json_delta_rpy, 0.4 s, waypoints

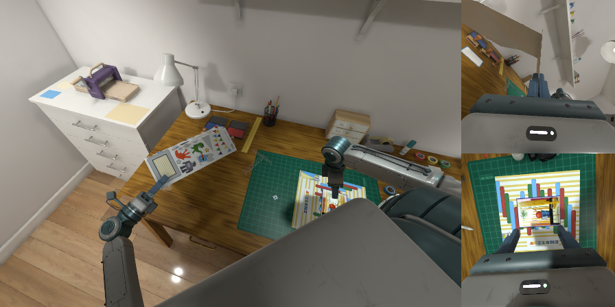R 303 -578 151, -23 -25 -94, -73 69 0, 80. L 552 10 254, 43 -88 19, -54 -8 84, 0. Head -26 50. Camera 121 -36 836, 57 -28 -77, -43 -90 0

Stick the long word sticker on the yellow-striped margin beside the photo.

{"right": {"position": {"x": -0.5, "y": -1.4, "z": 0.5}, "rotation": {"roll": 0.1, "pitch": 0.1, "yaw": -0.1}}, "left": {"position": {"x": -106.2, "y": 6.3, "z": -120.3}, "rotation": {"roll": -4.8, "pitch": 29.9, "yaw": 0.2}}}
